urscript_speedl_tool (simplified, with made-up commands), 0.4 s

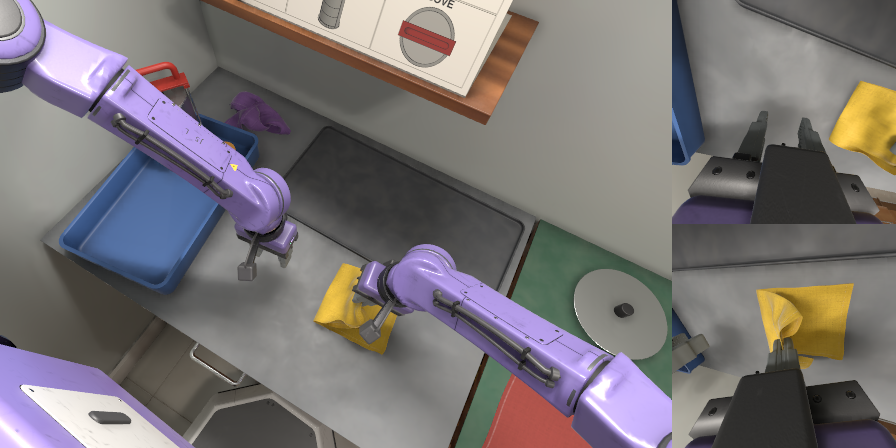R 77 716 210, -32 94 14, 87 35 -36, 3. L -94 711 292, 0 100 0, 92 0 -40, 45. Base. Camera 798, 4 89 45, 100 -4 0

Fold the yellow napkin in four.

right: speedl(in_tool([-0.002, 0.034, 0.013, 0.04, 0.00, 0.00]), a=5)
right: rq_move(248)
left: speedl(in_tool([0.000, 0.000, 0.000, 0.00, 0.00, 0.00]), a=5)
left: rq_move(133)
set_base([0.000, 0.000, 0.000])
